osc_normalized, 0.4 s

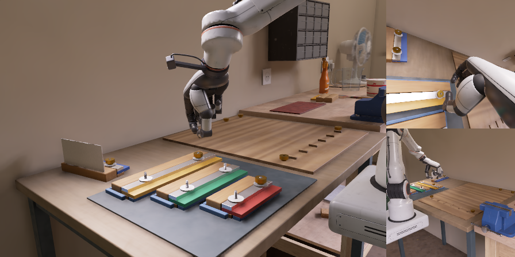R 527 236 90, 0 -1 -100, 86 -52 0, 16, tips 24 40 155, 24 93 157, 9 62 104, -14 59 91, -31 56 82. Camera -38 858 317, 67 -71 -24, -73 -68 -4

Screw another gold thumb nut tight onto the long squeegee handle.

[0.290, -0.516, 0.069, 0.007, 0.005, -0.153, 0.72, 0.000, 0.000, 0.000, 0.000, 0.000, 0.000, 0.000, 0.000, 0.000, 0.001, -0.005, 0.010, 0.003, -0.006, 0.015]
